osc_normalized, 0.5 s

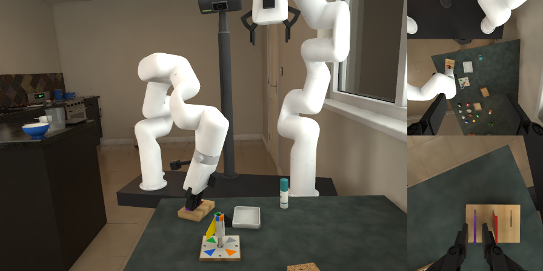R 425 -6 59, -8 -33 -94, -98 22 0, 24. L 281 220 531, 0 0 -100, 0 100 0, 89. Camera 1224 276 454, -94 -28 -22, -27 96 -6

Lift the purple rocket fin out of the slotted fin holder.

[0.000, 0.001, -0.004, 0.000, 0.000, 0.000, 1.00, 0.000, 0.000, 0.000, 0.000, 0.000, 0.000, -1.00]
